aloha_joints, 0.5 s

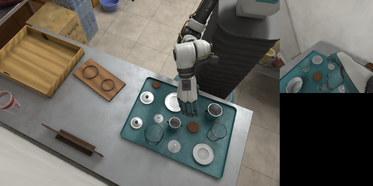R joints 26 18 111 37 -92 24, 536 -223 209, 1 43 -90, 100 -2 0, 82, tips 15 0 125, 21 96 126, 4 97 125, -12 99 122, -28 98 106. Torso joints 379. Base. Camera 902 -380 943, -44 -10 -89, -21 98 0
[0.452, 0.311, 1.937, 0.638, -1.609, 0.424, 0.85, 0.015, 0.000, 0.125, 0.021, 0.096, 0.126, 0.004, 0.097, 0.125, -0.012, 0.099, 0.122, -0.028, 0.098, 0.106, 0.379, 0.000, 0.000, 0.000]

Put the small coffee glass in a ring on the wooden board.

[0.430, 0.130, 1.675, 0.689, -1.312, 0.374, 0.91, 0.015, -0.005, 0.124, 0.021, 0.098, 0.125, 0.004, 0.099, 0.125, -0.012, 0.098, 0.122, -0.028, 0.099, 0.106, 0.379, 0.000, 0.000, 0.000]
